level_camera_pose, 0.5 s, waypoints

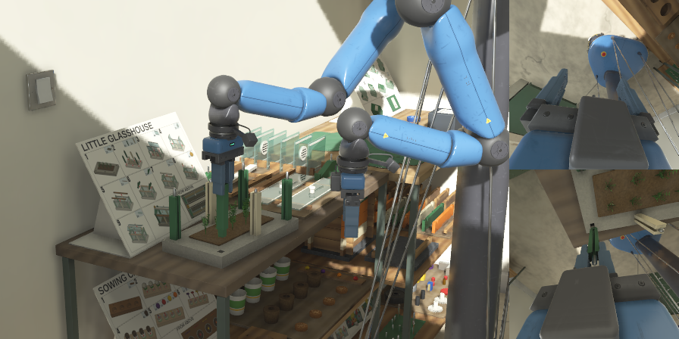R -70 549 1749, -2 100 1, 58 0 82, 19. L 214 600 1655, 0 100 0, 8 0 100, 94. Base. Camera 734, 0 28 96, 100 -1 0
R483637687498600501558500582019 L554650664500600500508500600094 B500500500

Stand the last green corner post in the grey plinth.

R482644686499600501558500582000
